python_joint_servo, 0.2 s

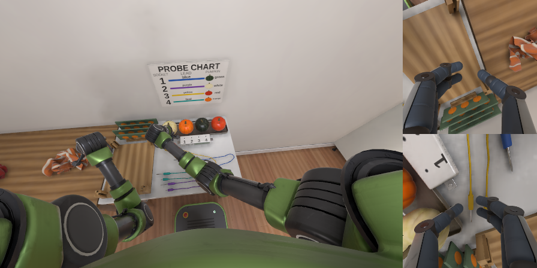R joints -46 31 65 141 81 68, 550 153 926, 2 -3 -100, -92 38 -3, 22, tips 0 -20 145, 12 19 147, -12 19 147. L joints 28 2 125 150 84 25, 419 494 1043, 0 20 -98, 45 88 18, 26, tips 0 22 145, 12 -21 147, -12 -21 147. Torso joints 709. Base. Camera 103 -4 1701, 53 -5 -84, -10 -100 0
right.servo_j([-0.796, 0.537, 1.143, 2.458, 1.416, 1.194])
right.gripper.move(0.022)
right.move_thumb(0.000, -0.020, 0.145)
right.move_index(0.012, 0.019, 0.147)
right.move_middle(-0.012, 0.019, 0.147)
left.servo_j([0.492, 0.029, 2.180, 2.618, 1.471, 0.429])
left.gripper.move(0.026)
left.move_thumb(0.000, 0.022, 0.145)
left.move_index(0.012, -0.021, 0.147)
left.move_middle(-0.012, -0.021, 0.147)
torso.move(0.709)
base.move(0.000, 0.000, 0.000)

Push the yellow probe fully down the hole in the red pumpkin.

right.servo_j([-0.792, 0.536, 1.081, 2.455, 1.371, 1.313])
right.move_thumb(0.000, -0.021, 0.145)
left.move_thumb(0.000, 0.022, 0.146)
